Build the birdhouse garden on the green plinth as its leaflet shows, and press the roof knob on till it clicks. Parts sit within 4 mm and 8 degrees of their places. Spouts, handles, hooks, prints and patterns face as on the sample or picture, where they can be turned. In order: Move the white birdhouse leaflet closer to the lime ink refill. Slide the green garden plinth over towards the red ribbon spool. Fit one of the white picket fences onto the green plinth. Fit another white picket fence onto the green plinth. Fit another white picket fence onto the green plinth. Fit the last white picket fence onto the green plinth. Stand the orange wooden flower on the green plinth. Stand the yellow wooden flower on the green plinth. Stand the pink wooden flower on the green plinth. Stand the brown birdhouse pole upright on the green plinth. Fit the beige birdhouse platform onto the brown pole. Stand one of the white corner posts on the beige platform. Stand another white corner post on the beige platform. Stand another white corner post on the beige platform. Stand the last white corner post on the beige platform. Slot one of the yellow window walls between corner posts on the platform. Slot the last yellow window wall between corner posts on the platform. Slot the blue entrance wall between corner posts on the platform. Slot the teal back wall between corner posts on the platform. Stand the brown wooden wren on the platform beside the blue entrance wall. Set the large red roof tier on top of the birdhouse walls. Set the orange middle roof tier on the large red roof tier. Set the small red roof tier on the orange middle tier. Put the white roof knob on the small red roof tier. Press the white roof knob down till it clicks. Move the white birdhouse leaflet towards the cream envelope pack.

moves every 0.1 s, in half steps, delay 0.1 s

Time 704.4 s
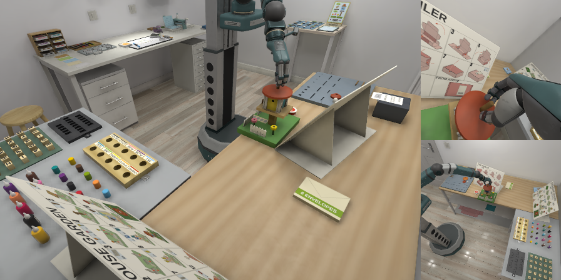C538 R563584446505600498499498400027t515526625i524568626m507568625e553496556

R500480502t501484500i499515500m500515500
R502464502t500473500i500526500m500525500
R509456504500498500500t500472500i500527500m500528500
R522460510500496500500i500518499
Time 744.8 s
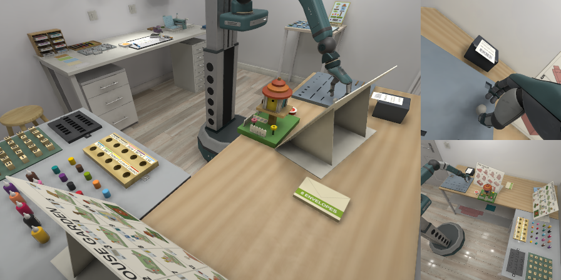C538 R651626493500600500556500417033t515523624i524571625m506571625e596510566

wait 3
R500512502
R500522502
R500526500
R500520500
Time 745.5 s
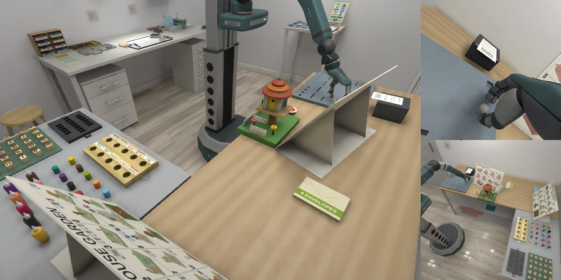C538 R651628493500600500556500417033t515523624i524571625m506571625e596513565

R500512500
hold
R500500500
hold
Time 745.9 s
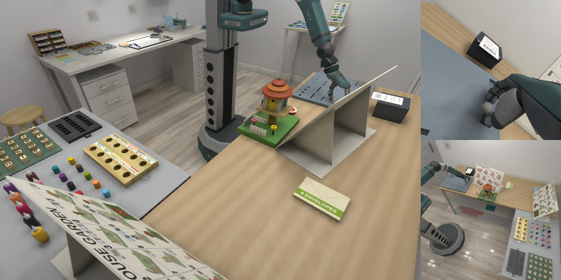C538 R651631493500600500556500417033t515523624i524571625m506571625e597515565

hold
Rt500505500i500496500m500495500
hold
Ri500496500m500495500
Rt500504500i500496500m500495500
Rt500504500i500496500m500495500
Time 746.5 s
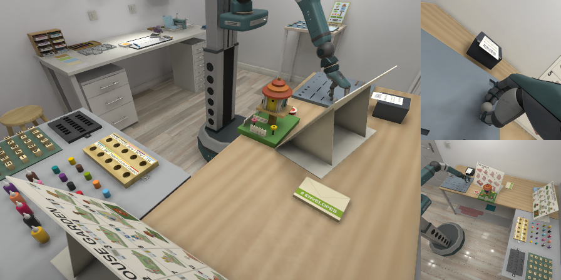C538 R651631493500600500556500417024t515527624i524566625m506566625e596514565

Rt500504500i500496500m500495500
Rt500504500i500496500m500495500
Rt500499500i500496500m500499500
Ri500496500
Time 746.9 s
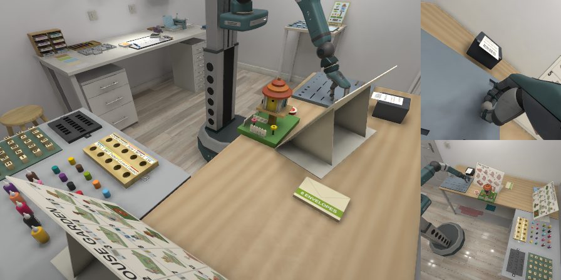C538 R651630493500600500556500417016t515530625i524562625m506561626e596514565

Rt500503499i500500499m500498499
Rt501509498i500500499m500496498
Rt501507499i500501500m500497499
Rt500505499i500499500
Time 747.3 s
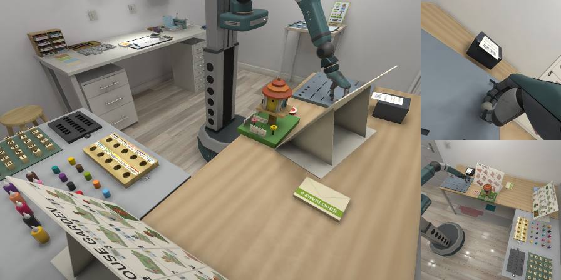C538 R651631493500600500556500417015t515531624i524562625m506561625e596514565

Ri499498500
hold
Rt500505499m500496499
hold
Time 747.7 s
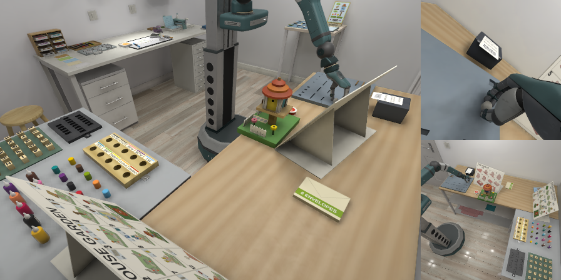C538 R651630493500600500556500417015t516531624i523562625m506561626e596514565

hold
R500492500
R500482500
R500472500
R500466500
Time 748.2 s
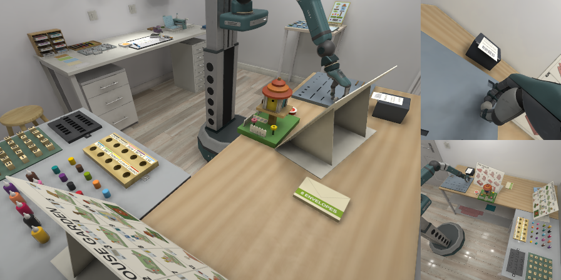C538 R651627493500600500556500417015t516531624i523562625m506561626e596512565

R500472500i500498499
R500478500
R500488500t500506498
R500492500
